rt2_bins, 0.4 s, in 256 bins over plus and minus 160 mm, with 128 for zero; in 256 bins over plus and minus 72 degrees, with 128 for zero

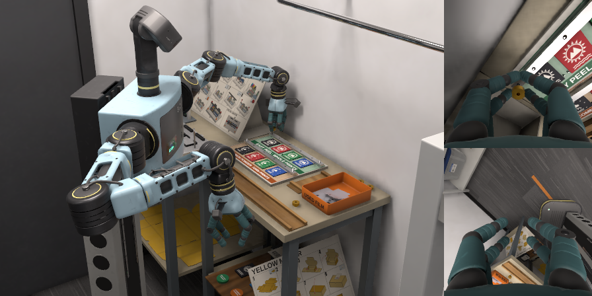R 364 -298 191, 17 0 -98, -98 0 -17, 30, tips 19 -23 131, 19 23 131, -19 23 131, -19 -23 131. L 317 703 44, 0 0 -100, -11 -99 0, 0, tips 18 9 127, 19 -3 125, -19 -16 131, -19 17 131. Base. Camera 636 -1456 1018, -22 87 -44, 97 24 -2

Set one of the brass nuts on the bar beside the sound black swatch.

0 128 128 128 128 128 128 186 128 128 128 128 128 128 128 128 128 128 128 128 127 129 126 128 128 128 238 128 140 133 128 110 138 128 111 138 128 145 138 128 128 128
